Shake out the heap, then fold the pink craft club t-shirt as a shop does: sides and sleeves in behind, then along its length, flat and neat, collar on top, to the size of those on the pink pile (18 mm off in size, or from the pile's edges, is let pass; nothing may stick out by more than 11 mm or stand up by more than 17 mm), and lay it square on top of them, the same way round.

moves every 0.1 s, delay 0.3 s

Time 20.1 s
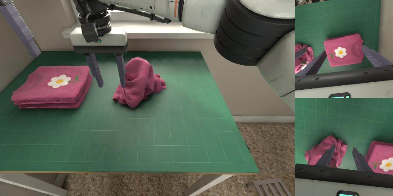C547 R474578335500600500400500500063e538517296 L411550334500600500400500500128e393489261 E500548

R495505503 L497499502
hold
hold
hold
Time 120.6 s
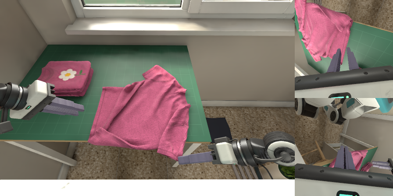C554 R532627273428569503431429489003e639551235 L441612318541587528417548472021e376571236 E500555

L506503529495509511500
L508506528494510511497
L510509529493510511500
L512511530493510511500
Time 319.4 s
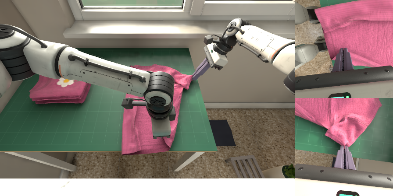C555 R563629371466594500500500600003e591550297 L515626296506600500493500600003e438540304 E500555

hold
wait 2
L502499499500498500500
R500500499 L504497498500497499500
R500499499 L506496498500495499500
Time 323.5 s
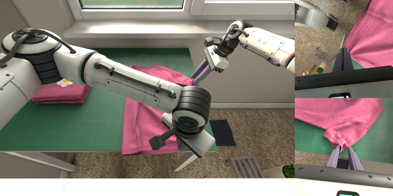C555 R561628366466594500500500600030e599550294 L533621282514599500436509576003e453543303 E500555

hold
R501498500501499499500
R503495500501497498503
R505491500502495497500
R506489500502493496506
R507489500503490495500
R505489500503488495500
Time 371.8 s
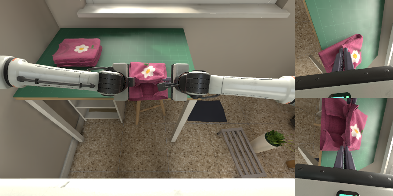C555 R525621357479572567500432573004e607556287 L485621358511573567500432573005e409544296 E500555

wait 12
R500501499 L500501499501500500500
R500501498 L500501498
R501502496501499500500 L499502496
R501502495 L499502495
R501503494501499501500 L499503494
R501503494 L499503493
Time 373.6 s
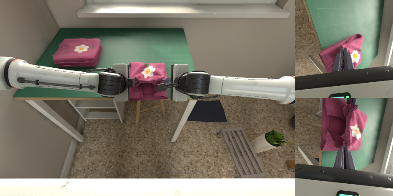C555 R524621357479572567500432573004e608556287 L485621357511572568500431573005e409545296 E500555

R501503494500499501500 L499504493
R501503493500499501500e504499497 L500504493501500500500
R501503493e504500497 L500503494
R501503494501499501500e504502496 L499503494
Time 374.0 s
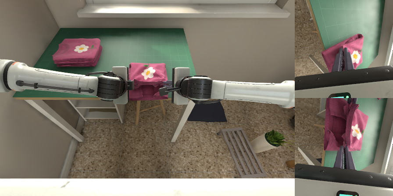C555 R525622354477571567500431573004e609557285 L484622354511572568500431573005e408546295 E500555

R501503494e504502496 L499503494
R501503495 L500502494
R501502496500500501500 L500502496
R501501497 L499502497
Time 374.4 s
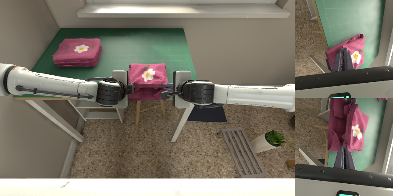C555 R525624351475570567500431572004e611557283 L484624352511572569500431572005e408547294 E500555

hold
hold
hold
hold
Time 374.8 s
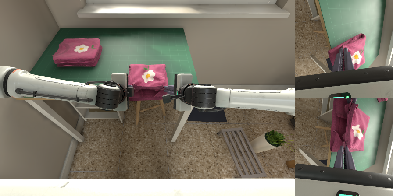C555 R525624350474570567500431572004e612558282 L484624350511572569500431572005e407548294 E500555

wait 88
R500500501501500500510 L500499501501500500505
R500499501501500500506
R500498502500500500513 L500499501500500500512
R500497502 L500498502
R500498502500500500514 L500497503500500500503
L500498502
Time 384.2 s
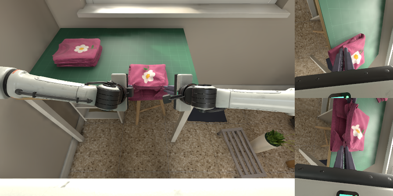C555 R525624350474569567500430572004e612558282 L484624350511571569500430572010e407548294 E500555

R500499501
R500499501
hold
hold
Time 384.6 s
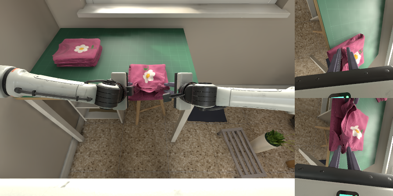C555 R526624351474570567500431572020e612557283 L484623351511571569500430572020e407547294 E500555

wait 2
R500500498500499500500 L500499498
R500499496 L500499496
R500499492500499501500 L500498493
R500498489500499502500 L500498489
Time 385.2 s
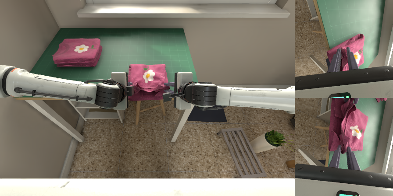C555 R525623351474570567500431572020e612557283 L484623351511571569500430572020e407547294 E500555

R500498487499499502500 L500498487
R500498485499498502500 L500498485
R500498485499498502500 L500498485e500499500
R500497484499498502500 L500498485500500500503e499498500
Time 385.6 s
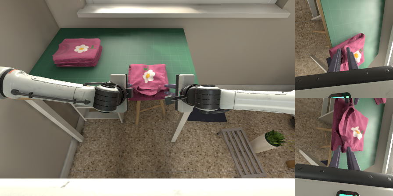C555 R525622346471569566500431572020e614557281 L484622346511571569500430572020e406548294 E500555

R500497485500498502500 L500497485
R499497485500498502504 L500497485500500501505
R499497485500498502500e509504489 L500497485
R499496484500498502507e509518480 L500497484500500500507
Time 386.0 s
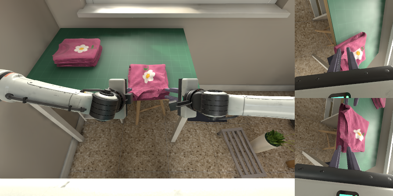C555 R526621340467569565500431573020e618557277 L484621340511571569500430572020e406547293 E500555

R500496484501498502500e508530471 L500497484
R500497485501498502506e507533467 L500496485
R501497488501498502500e504526471 L500496487
R500497489501498502500e503519476 L500497489499500500503
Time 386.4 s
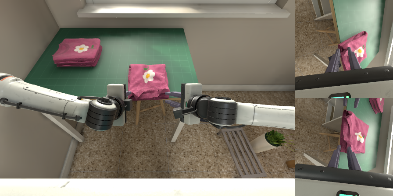C555 R525620333464568564500432573027e621561272 L484620334511571569500430572027e406548293 E500555

R500498492e502513483 L500498492
R501499495500500501500e501508489 L500499495
Re500503495
hold
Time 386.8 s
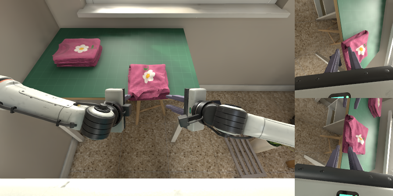C555 R525618328460566564500430572030e623573258 L484618328511572569500431572030e405548293 E500555

hold
hold
R499499501 L501499501
R499498503500500499497 L501498503500500500497
R499497506 L500497506
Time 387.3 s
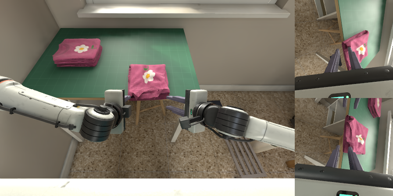C555 R526618327460566564500431572030e623574257 L484619327511572569500431572030e405549293 E500555

R499496508499501499500 L500497508499500500500
R500496511498502498500 L500497510498500500500
R500496513498502498492 L501497512498500500492
R499496514499502498500 L501497514498500500500
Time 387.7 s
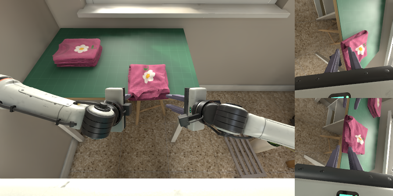C555 R525617330461567563500431572026e621574259 L484617330511572568500431573027e405547293 E500555

R498496515499502498495 L501497515498500500496
R498497516498503497500 L501498514498500500500
R499498516498503497497 L501499514498500500496
R498499516498502498500 L502499515
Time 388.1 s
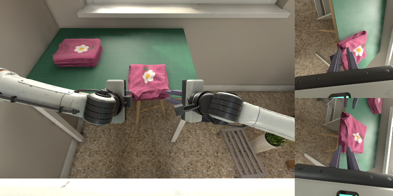C555 R525616336465569563500433574013e618574265 L484616335511574566500434575015e405545294 E500555

R498500517498502498500 L502500515499500500500
R498501519499502497500 L501501516e504494503
R497503519499502497496 L501502518499500500496e504495503
R498504519498502497500 L501504518
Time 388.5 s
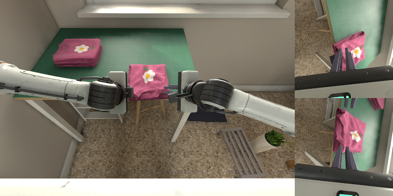C555 R524615343470573562500435576010e613574271 L485616342510576564500435576011e406544294 E500555

R498505517498502498495 L502505517500500500495
R498506514498502498500 L501506514
R499507509498502498500 L501507510
R500508505 L500509506
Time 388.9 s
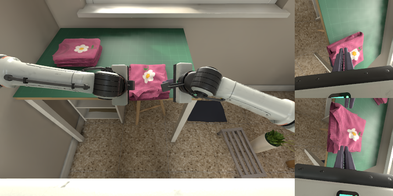C555 R523617351475575561500437578000e607574277 L486617350510576564500436577000e408543295 E500555

R500510502 L500510502
R501513501 L500512501
R500514501 L500513501
R500514501 L500513500
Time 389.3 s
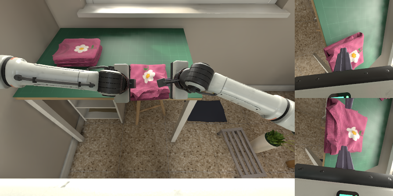C555 R523620354477577560500439579000e604575278 L486621353510576564500436577000e409545296 E500555

R500512500 L500511500
R500509500 L501508500
R500506500 L500505500
hold
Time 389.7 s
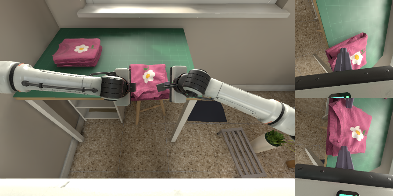C555 R523626354477577560500439579000e604577277 L486626353510576564500436577000e410548296 E500555

hold
L500500500
hold
hold
R500501499
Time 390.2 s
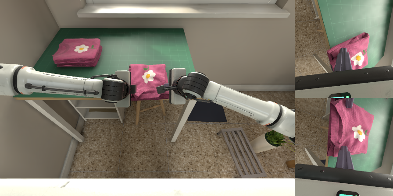C555 R523627354477577560500439579000e604578277 L486628353510576564500436577000e410549295 E500555

R500501497 L500500498
R500500495 L500500496
R500500494 L500501495
R500500494 L500501495
R500500493 L500500495
R500500493 L500500495
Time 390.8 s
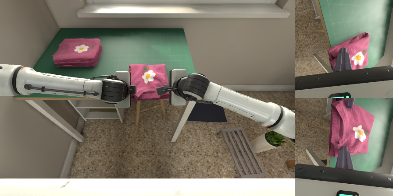C555 R523628352477577560500439579000e604578276 L486628351510576564500436577000e410549295 E500555

R500501493 L500501495
R500501493 L499501494e499498500
R500501493500500499500 L499500495
R500500495 L500500496
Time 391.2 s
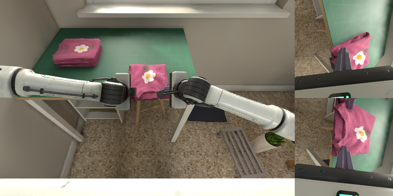C555 R523628349477577560500438579000e605579275 L486628349510576564500436577000e410550295 E500555

R500500497
L500500499
L500500499
hold
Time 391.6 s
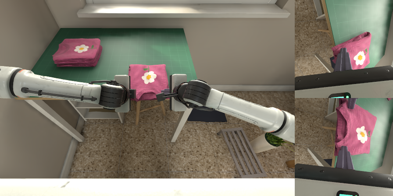C555 R523628347478577560500438579000e605579274 L486628348510576564500436577000e409549295 E500555

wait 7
R500498499 L500498500
R500495499 L500495500
R500490499 L500492499
R500488498 L500490499
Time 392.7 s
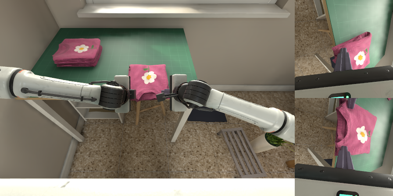C555 R523628347478577560500438579000e605579274 L486628347510576564500436577000e409549295 E500555

R501487498 L500488499
R501486498500500500510 L500488498500500500510
R501485498501499502507 L500487498501500500506
R503486498501498503509 L499487499502500500508
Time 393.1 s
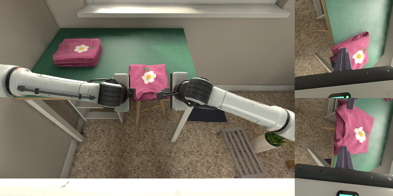C555 R523624346478577560500438579000e606577275 L486624347510576564500436577000e409547295 E500555

R504487498501497503500 L500487498503499501500
R505487499501497503511 L500487498503499502500
R507488498501498503500 L500487498503499501504
R508489498502498503508 L500488499503499501506
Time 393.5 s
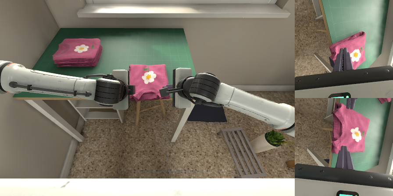C555 R524617345474576560500438578003e610575274 L485619346510575565500434575010e408545295 E500555

R506492498501498502500 L500491499502499501500e502495502
R504495500501499502500 L500495499e503494502
R502497500 L499498499
L500499500501500500500
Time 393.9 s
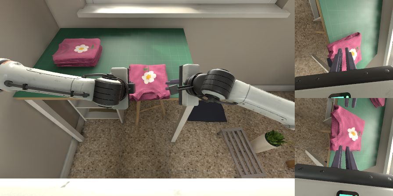C555 R527612344469573561500436577012e615572271 L486613345508572569500431572012e408543296 E500555

L500500500
hold
B499500500
B490500500
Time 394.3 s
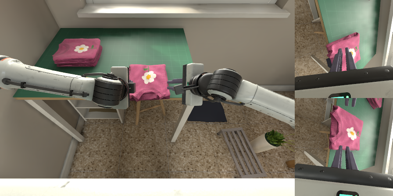C555 R527611344468572561501435576012e616571270 L485612345507571570500430572012e409542296 E500555

B476500500
B465500499
B464500499
B474500500
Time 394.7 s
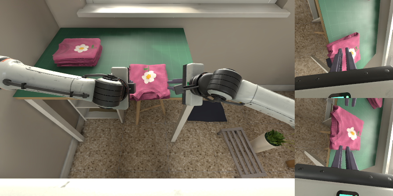C555 R527612344468572561501436577012e616571267 L485613345507572569500431572012e409542293 E500555

hold
hold
hold
hold
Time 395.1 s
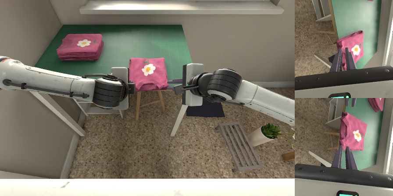C554 R527611345468572562501435576012e616572270 L485612345507571570500430571012e409542296 E500555

hold
hold
R501500500501499500500 L501500500501500500500
R501500500502499501504 L502500500502500500504
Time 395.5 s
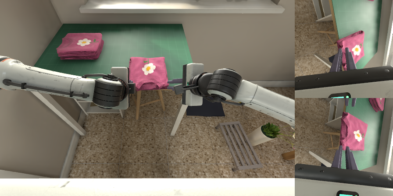C555 R527611344468572561501435576012e616572270 L485612345507571570500430572012e409542296 E500555

R503500499503498502500 L504500499503501499500
R504499500504498503508 L506499499504501499509
R504499500505497503500 L508499499506501499500
R504499499506496503505 L509499500507501499505
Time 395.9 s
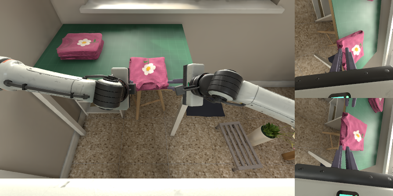C555 R528611344467571562500434575012e617571269 L486612345507570571500429571012e409543296 E500555

R506499498507495504500 L509499500508502499500
R506499498508495504505 L509499499508502499505
R506500499508495504500 L510499499508501499500
R505500500508495505505 L510499500508501499505
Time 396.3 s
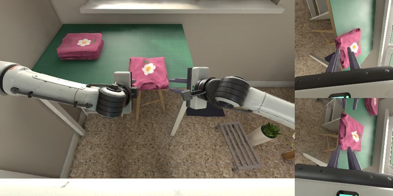C555 R530611344460564566500428569025e623570261 L490612345510563577500423563026e412546296 E500555

R506500500508495505500 L509499500508502499500
R506499499508495504504e507503480 L509498499509502499503
R506499499508495503500e504507479 L508499499509502499500
R506500500508496503504e502507482 L508500500508502499503
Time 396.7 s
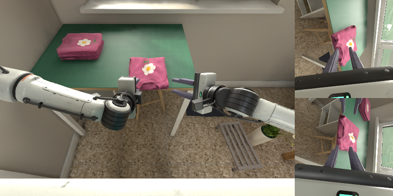C555 R532611344452554569500421561035e627569255 L493612345512555583500416555036e414550297 E500555

R507500500509496502500e501507483 L509500500508501499500
R506500499509496502505e501507483 L509499499508501499503
R507501499509496502500e500506484 L508499499508502499500
R506500499508495502503e500505487 L507500500508502500500
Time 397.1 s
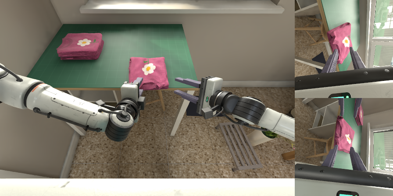C555 R535610343444541571500413550043e629572245 L497611344516542589500409543042e419555297 E500555

R505501499508496502500e500504490 L507500500508502500500
R505500500508496502503e500503493 L507500499507502499504
R504500500507497502500 L506500499506501499500
R504500500505498502500 L505500499505501500500
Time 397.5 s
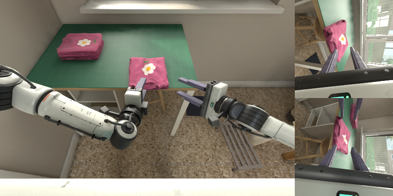C555 R538610343438530572499408538051e629574240 L501611344519531593501405531045e422559297 E500555

R503501500504498501500 L503499500504501500500
R502501500 L502500500
R501500500501499500500 L501500500501500500500
hold
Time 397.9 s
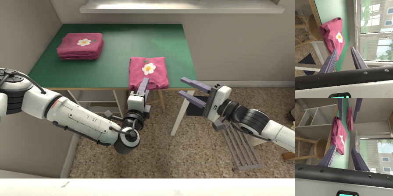C555 R540611343434522572500404529054e629574238 L503611344521522595500403523049e425562297 E500555

hold
hold
R500500500
hold
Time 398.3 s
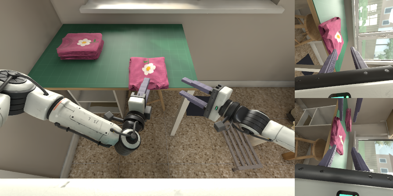C555 R540611343433521571500404528054e629573238 L504611344521521596500402521049e425562297 E500555

R500502500 L500502500
R500508500e499510498 L500508500e502506501
R500517500e499519498 L500517500e502514501
R500524500e499523499 L500523500e501521500
R499525500e499523500 L500525500e501524499
R499523499e499522500 L500524500e500523499
R500520500e500521500 L500521500e500521500
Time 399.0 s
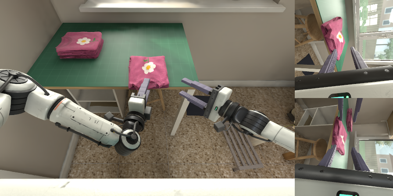C555 R540611343433521571500404528054e629576238 L504611344521521596500402521049e426563297 E500555

R500521500e500521500 L500520500e500520500
R500521500e500520500 L500520500e500520500
R500516500e501518500 L500516500e499517501
Re502511500 L500508500e499511501
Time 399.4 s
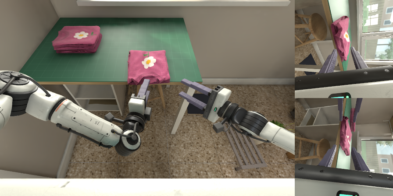C555 R540612343433521571500404528054e629576238 L504612344521521596500402521049e426564297 E500555

R500501500
hold
hold
hold
